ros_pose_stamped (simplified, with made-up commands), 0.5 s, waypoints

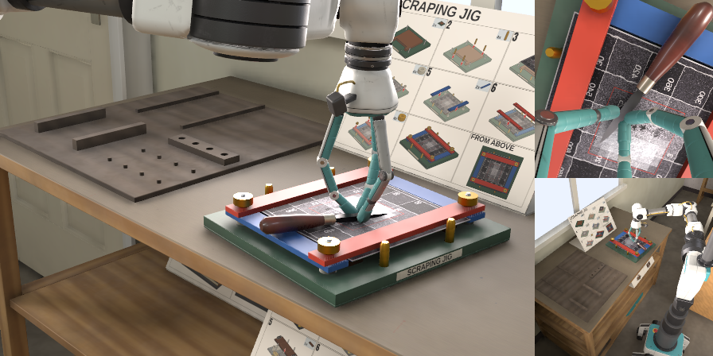R 443 -529 49, -2 2 -100, 51 86 0, 5, tips 0 -12 199, 2 6 198, -8 5 198. Base. Camera -529 -984 508, 80 49 -36, 52 -85 0
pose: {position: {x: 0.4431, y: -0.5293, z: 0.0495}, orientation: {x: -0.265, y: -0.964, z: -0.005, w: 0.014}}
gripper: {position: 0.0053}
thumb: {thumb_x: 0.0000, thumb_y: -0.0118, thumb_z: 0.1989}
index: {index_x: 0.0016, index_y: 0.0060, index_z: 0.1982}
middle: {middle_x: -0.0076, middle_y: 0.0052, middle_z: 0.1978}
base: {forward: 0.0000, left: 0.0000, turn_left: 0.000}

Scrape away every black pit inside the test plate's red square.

pose: {position: {x: 0.4616, y: -0.4887, z: 0.0458}, orientation: {x: -0.092, y: -0.996, z: -0.001, w: 0.017}}
gripper: {position: 0.0000}
thumb: {thumb_x: 0.0000, thumb_y: -0.0060, thumb_z: 0.1976}
index: {index_x: -0.0026, index_y: -0.0014, index_z: 0.1959}
middle: {middle_x: -0.0022, middle_y: 0.0017, middle_z: 0.1966}
base: {forward: -0.0003, left: -0.0001, turn_left: -0.001}
